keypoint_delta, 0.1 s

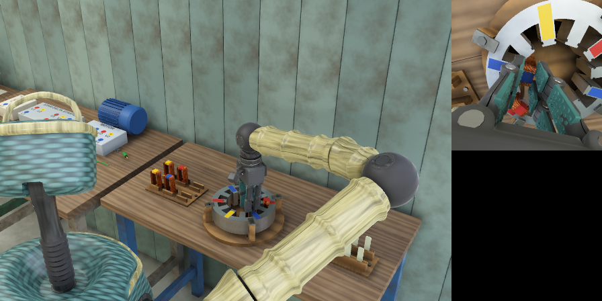R 66 910 1260, 1 100 0, -44 0 90, 18. Camera 1007, 0 50 87, 100 1 0

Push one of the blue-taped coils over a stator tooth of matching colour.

R502499496493500516508500484
